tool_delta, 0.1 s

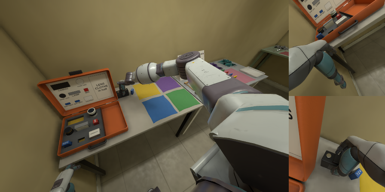R -227 662 731, -21 97 -9, -41 -1 91, 62, tips 21 16 153, 30 99 155, 6 99 155. L -381 720 41, -1 100 0, 43 0 -90, 119, tips 21 14 152, 30 -130 154, 6 -130 154. Base. Head -32 45. Camera 1523, 0 71 71, 100 0 0

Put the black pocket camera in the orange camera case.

R501499500500500500497t500503500i500498500m500498500 L500500500m500500500
